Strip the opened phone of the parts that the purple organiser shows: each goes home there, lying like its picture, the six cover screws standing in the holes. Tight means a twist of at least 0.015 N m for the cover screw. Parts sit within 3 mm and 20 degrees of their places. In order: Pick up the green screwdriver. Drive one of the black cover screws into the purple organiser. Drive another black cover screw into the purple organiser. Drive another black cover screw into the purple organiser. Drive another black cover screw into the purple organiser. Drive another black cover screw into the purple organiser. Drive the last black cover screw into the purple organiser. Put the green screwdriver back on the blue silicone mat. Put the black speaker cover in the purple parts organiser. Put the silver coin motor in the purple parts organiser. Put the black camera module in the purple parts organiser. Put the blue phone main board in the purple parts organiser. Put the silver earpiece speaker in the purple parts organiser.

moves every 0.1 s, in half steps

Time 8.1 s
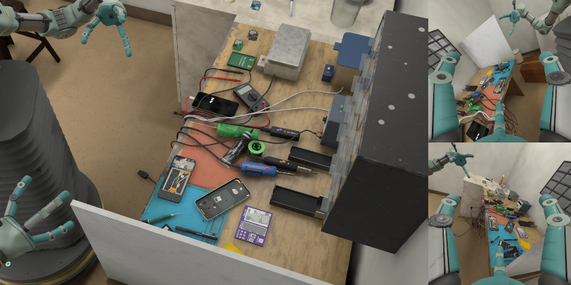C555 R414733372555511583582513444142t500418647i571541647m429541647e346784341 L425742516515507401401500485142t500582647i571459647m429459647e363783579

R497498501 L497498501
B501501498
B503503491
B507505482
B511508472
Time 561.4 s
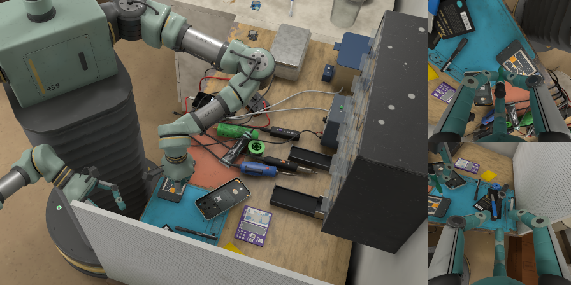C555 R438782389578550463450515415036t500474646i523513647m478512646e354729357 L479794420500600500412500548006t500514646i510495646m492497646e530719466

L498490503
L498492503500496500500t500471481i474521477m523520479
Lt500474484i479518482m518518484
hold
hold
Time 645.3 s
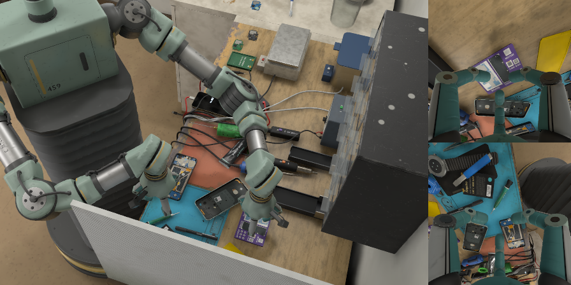C555 R467790404500600500459500591044t500470632i526515633m474515632e403741378 L535806397501600496469497405036t500526633i523487633m477487633e520751468

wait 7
Rt500498502i502501502m498501502
Rt500489509i510506509m490506509
Rt500471515i526515515m474515515
Rt500457513i534520513m466520513
Rt500463506i532518506m468518506
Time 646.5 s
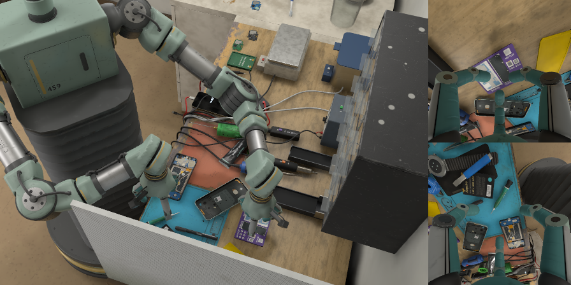C555 R467790404500600500459500591095t500444647i548528647m452528647e403741378 L535806397500600496469497405036t500526633i523487633m477487633e520751468

Rt500475499i523513499m477513499
Rt500488498m487507498
hold
hold
Ri501501500
hold
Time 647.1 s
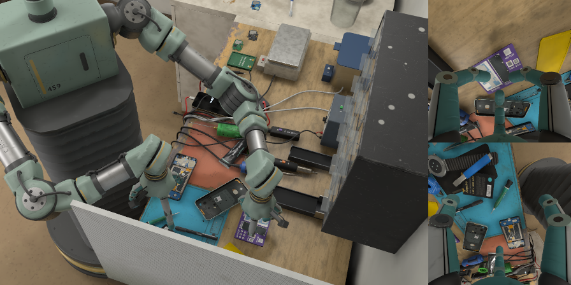C555 R467790404500600500459500591142t500418647i571541647m429541646e403741378 L535807397500600496469497405036t500526633i523487633m477487633e520751468

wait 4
R497500501t500507500i494496500m506497500
R496504502t500512500i490494500m511494500
R496506502t500511500i490494500m511494500
R496506502t500509500i491495500m510494500
R497506501t500506500i491495500m510494500
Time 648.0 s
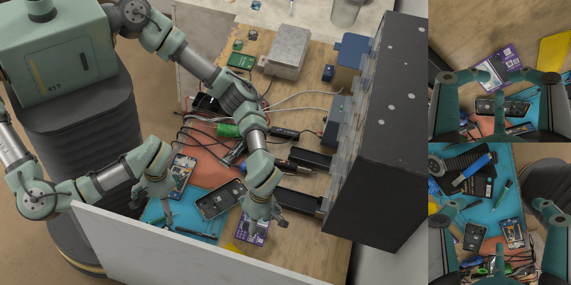C555 R467791404500600500459500591122t500430647i560535647m441534647e402742378 L535806397501600496469497405036t500526633i523487633m477487633e520751468

R497506501t500506500i491495500m510494500
R497506501t500506500i491495500m510494500
R497506501t500507500i491495500m510494500
R497506501t500507500i491495500m510494500
R497506501t500508500i491494500m510494500
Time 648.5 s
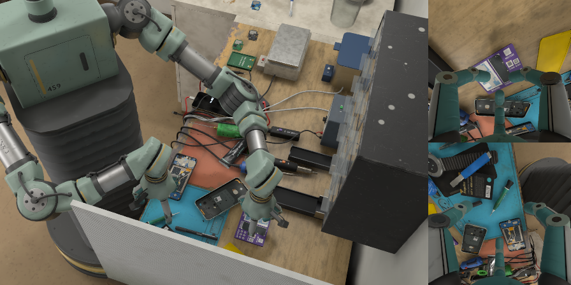C555 R467793404500600500459500591094t500440647i547527647m455526647e402743379 L535806397501600496469497405036t500526633i523487633m477487633e520751468

R497506501t500508500i490494500m510494500
R497506501t500508500i490494500m510494500
R497506501t500508500i489494500m511494500
R497506501t500509500i489494500m511494500
R497506501t500511500i489494500m511494500
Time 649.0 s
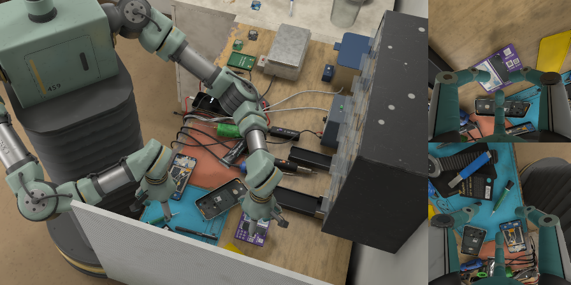C555 R467795404500600500459500591064t500453647i532519647m470517647e402745379 L535806397501600496469497405036t500526633i523487633m477487633e520751468

R497506501t500512500i489493500m511494500
R497506501t500513500i489493500m507496500
R497506501t500513499i494497499m505497499
R497506501t500514499i495497499m504498499
R497506501t500505499i494497498m505497498
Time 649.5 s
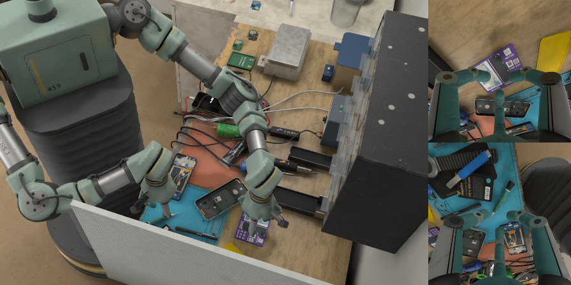C555 R467797404500600500459500591033t500472647i520511647m481511646e401746380 L535806397501600496469497405036t500526633i523487633m477487633e520751468

R497506501t500514494i479488489m520488489
R496506502t500504500i499500500m500500501
R496506502t500513495i487492492m513493493
R496506502t500496503i510506505m490506505
R497506501t500498502
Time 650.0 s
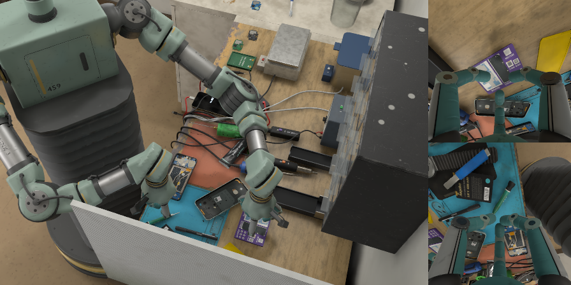C555 R467799404500600500459500591008t500484643i508505642m491505642e401748381 L535806397501600496469497405036t500526633i523487633m477487633e520751468

R497506501
R497506501
R499506502
R499506502
R497506501
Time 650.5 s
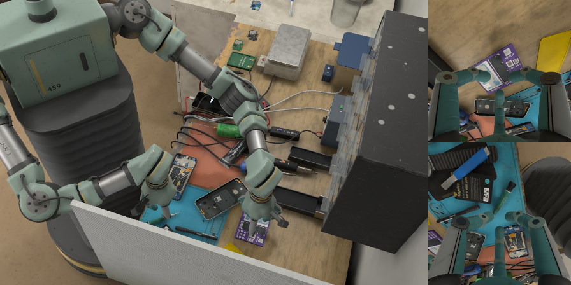C555 R467801404500600500459500591025t500479646i517510646m482510646e401749381 L535806397501600496469497405036t500526633i523487633m477487633e520751468

R497506501
R497506501
R497506501
R497506501
R497506501
